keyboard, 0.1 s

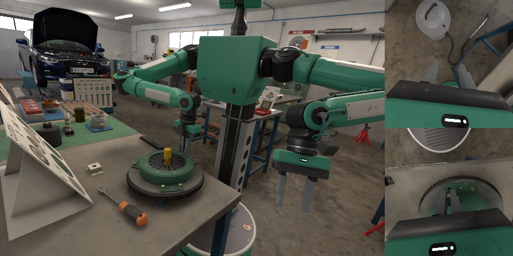R 2 354 736, 0 100 0, 76 0 -65, 9. L 264 293 365, -8 94 -33, -97 1 26, 46. Base. Camera 445, 3 33 94, 100 -9 0

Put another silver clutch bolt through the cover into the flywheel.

R> d1 f4 x9
